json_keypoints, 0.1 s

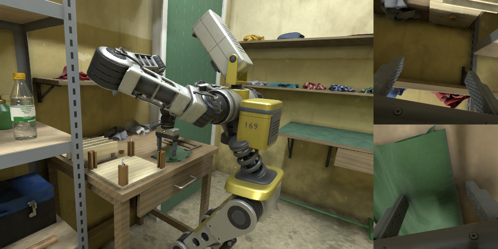R 350 42 820, 0 0 -100, 100 1 0, 84. L 449 210 1100, 83 1 -56, 4 100 7, 90. Base. Camera -298 791 1182, 57 -79 -22, -80 -59 6
{"right": {"points": [350.4, 41.2, 940.2, 298.4, 41.0, 820.2, 402.4, 42.3, 820.2]}, "left": {"points": [349.6, 208.8, 1167.3, 451.1, 264.5, 1104.0, 446.8, 155.1, 1096.1]}, "base": [0.0, 0.0, 0.000]}

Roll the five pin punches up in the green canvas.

{"right": {"points": [350.0, 40.6, 936.1, 298.2, 40.4, 816.1, 402.2, 41.7, 816.2]}}
